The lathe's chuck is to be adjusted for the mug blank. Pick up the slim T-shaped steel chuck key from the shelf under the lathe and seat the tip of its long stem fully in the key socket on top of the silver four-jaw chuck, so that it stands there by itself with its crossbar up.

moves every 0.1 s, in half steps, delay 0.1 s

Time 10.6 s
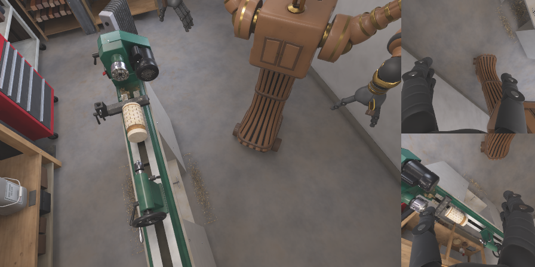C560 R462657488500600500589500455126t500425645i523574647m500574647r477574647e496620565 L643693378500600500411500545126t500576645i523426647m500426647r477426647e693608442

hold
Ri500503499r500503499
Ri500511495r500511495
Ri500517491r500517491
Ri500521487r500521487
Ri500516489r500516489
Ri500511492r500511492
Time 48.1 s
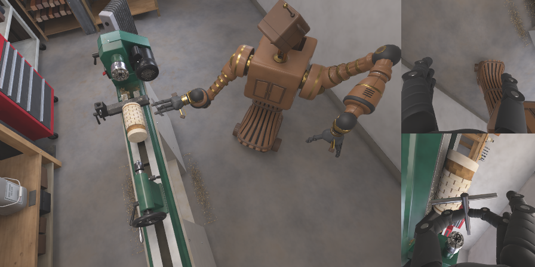C560 R426747431405508469508412454003t500486629i523578645m500507631r477579645e488815494 L643767378500600500411500545126t500576645i523426647m500426647r477426647e693682442

R467444526469518509500
R468444528467516509500
R468444528467516509500
R467446530469518509500
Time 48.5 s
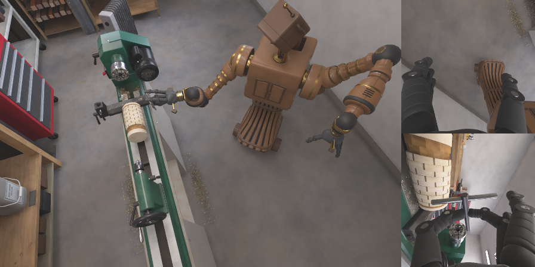C560 R418734437402496481508403476003t500486629i523578645m500507631r477579645e484810493 L643767378500600500411500545126t500576645i523426647m500426647r477426647e693682442

R467444530468516511500
R464446531468516511500
R464448533469516509500
R464448533469516509500
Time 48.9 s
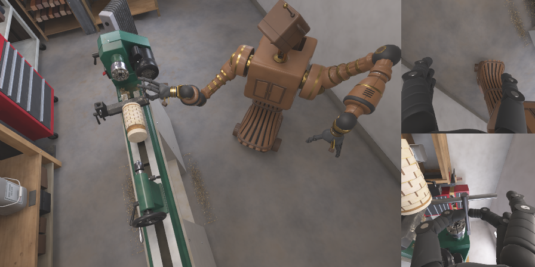C560 R410722444401486496514401499003t500486629i523578645m500507631r477579645e481804491 L643767378500600500411500545126t500576645i523426647m500426647r477426647e693682442

R463448535468516511500
R460450536468516511500
R460452536468514511500
R460454538468514511500
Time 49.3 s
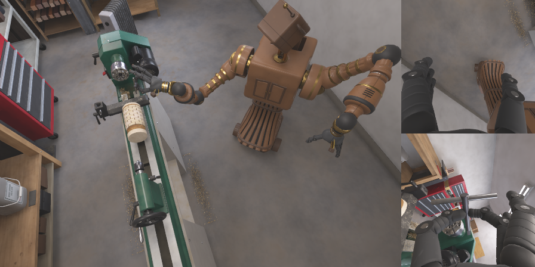C560 R401711451403480512522405521003t500486629i523578645m500507631r477579645e477796488 L643767378500600500411500545126t500576645i523426647m500426647r477426647e693682442

R459454540467514513500
R458456542467514513500
R457460544468514511500
R459462544468514511500
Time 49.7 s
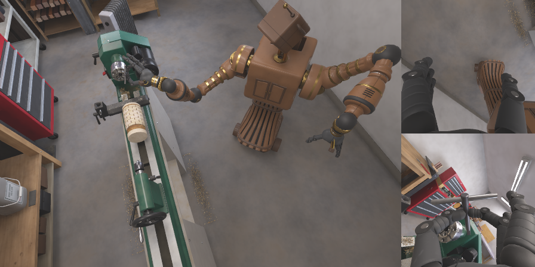C560 R392702461407476528534415541003t500486629i523578645m500507631r477579645e474787486 L643767378500600500411500545126t500576645i523426647m500426647r477426647e693682442

R459464546467514513500
R458468548469514514500
R460472549469514514500
R459478551467512513500
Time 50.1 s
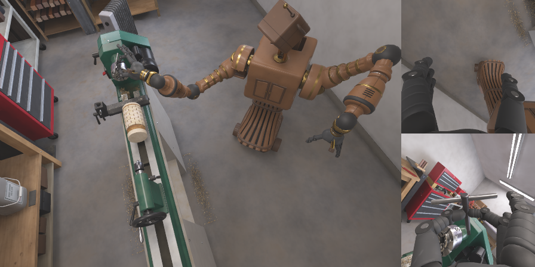C560 R382694471413477544547431556003t500486629i523578645m500507631r477579645e471776484 L643767378500600500411500545126t500576645i523426647m500426647r477426647e693682442

R459484551467512513500
R459492551467512513500
R459502551467512513500
R459512551470512512500
